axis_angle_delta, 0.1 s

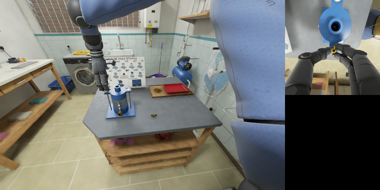R 678 102 207, 0 0 -100, -100 7 0, 7, tips 0 -15 176, 15 16 178, -15 13 178. Base. Head -12 36. Camera 142 -20 507, 79 -16 -58, -20 -98 0

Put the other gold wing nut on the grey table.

position: -0.1 0.0 1.5; gripper: 0.0; thumb: 0.0 0.7 -0.3; index: 0.0 -0.5 -0.2; middle: 0.0 -0.6 -0.2
base: 0.0 0.0 0.0
head: 0.1 0.0
